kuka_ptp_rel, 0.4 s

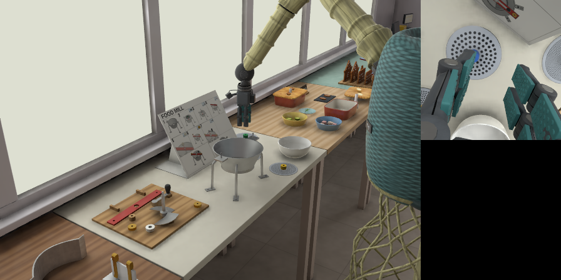R joints 145 44 -17 105 -43 -32 8, 587 -632 165, 0 1 -100, -21 -98 -1, 46. Torso joints 813. Base. Camera 590 1313 916, 7 -91 -40, -100 -7 -2

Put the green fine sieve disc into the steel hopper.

PTP_REL {A1 -3.91, A2 8.30, A3 1.42, A4 -10.36, A5 -0.89, A6 -4.03, A7 -6.29}
